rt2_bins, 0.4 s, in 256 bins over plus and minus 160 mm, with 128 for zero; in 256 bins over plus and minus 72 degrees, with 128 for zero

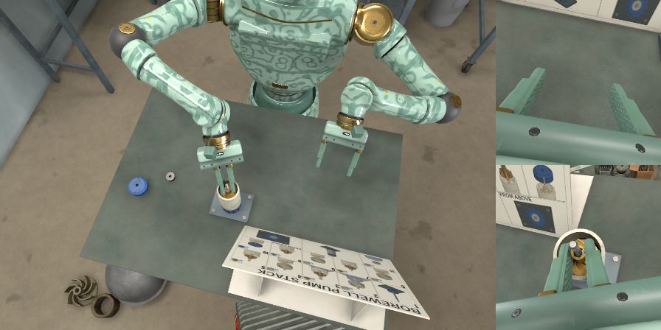R 652 -51 970, 65 31 -69, 43 -90 0, 16. L 509 219 928, 71 -6 -70, -8 -100 1, 78. Base. Camera 926 101 1821, -38 -12 -92, -24 97 -3

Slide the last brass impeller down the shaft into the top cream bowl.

0 128 127 129 128 128 128 183 128 128 128 128 128 128 74 128 128 128
